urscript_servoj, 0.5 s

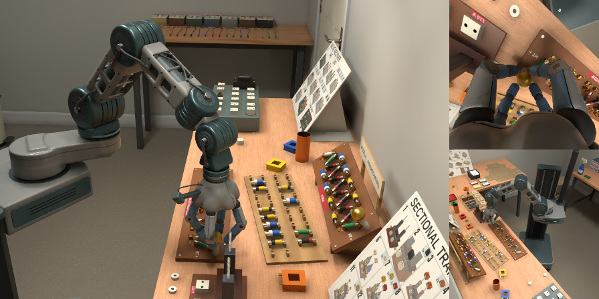R joints 28 63 35 96 0 49 -117, 201 -497 66, 0 0 -100, 90 44 0, 38, tips 0 -28 157, 29 0 157, 0 28 157, -28 0 157. Torso joints 582. Base. Camera -587 -1161 794, 70 57 -44, 64 -77 1
servoj([0.4925, 1.0932, 0.6113, 1.6766, -0.0036, 0.8574, -2.0356])
rq_move(195)
set_thumb([0.000, -0.028, 0.157])
set_index([0.029, 0.000, 0.157])
set_middle([0.000, 0.028, 0.157])
set_ring([-0.028, 0.000, 0.157])
set_torso([0.582])
set_base([0.000, 0.000, 0.0000])

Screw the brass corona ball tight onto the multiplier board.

servoj([0.5001, 1.0813, 0.6011, 1.6875, -0.0004, 0.8533, -2.5813])
rq_move(213)
set_thumb([0.000, -0.022, 0.157])
set_index([0.022, 0.000, 0.157])
set_middle([0.000, 0.022, 0.157])
set_ring([-0.022, 0.000, 0.157])
set_torso([0.581])
set_base([0.000, 0.000, -0.0003])
